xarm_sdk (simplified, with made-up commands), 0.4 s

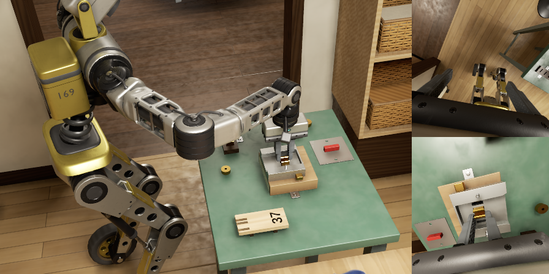R 405 -434 891, 0 0 -100, -96 30 0, 21. L 360 183 1136, 0 0 -100, 0 -100 0, 110. Camera -181 -1343 1873, 29 71 -64, 90 -43 -7
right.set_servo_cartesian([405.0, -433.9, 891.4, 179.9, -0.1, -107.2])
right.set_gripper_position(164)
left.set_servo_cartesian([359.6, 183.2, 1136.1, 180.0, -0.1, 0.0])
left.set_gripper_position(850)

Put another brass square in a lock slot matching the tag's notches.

right.set_servo_cartesian([405.0, -434.0, 885.3, 180.0, -0.1, -107.1])
right.set_gripper_position(2)
left.set_servo_cartesian([359.7, 183.1, 1136.1, 180.0, -0.1, 0.1])
